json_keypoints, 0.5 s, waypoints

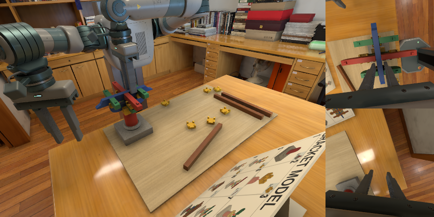R 567 -461 915, 0 0 -100, -50 -87 0, 46. L 487 -213 958, 0 0 -100, -100 3 0, 28. Base. Camera 1012 -413 1223, -70 45 -56, 58 81 -7
{"right": {"points": [567.0, -460.7, 1035.2, 583.0, -432.3, 915.2, 550.5, -489.2, 915.3]}, "left": {"points": [487.5, -212.6, 1078.3, 463.0, -212.0, 958.3, 511.3, -213.3, 958.2]}, "base": [0.0, 0.0, 0.000]}

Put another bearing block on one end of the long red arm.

{"right": {"points": [579.8, -380.4, 1105.5, 595.9, -352.0, 985.5, 563.5, -408.9, 985.6]}, "left": {"points": [481.9, -128.0, 1122.1, 457.6, -127.6, 1002.1, 505.9, -129.3, 1002.1]}, "base": [-0.3, 0.2, 0.000]}
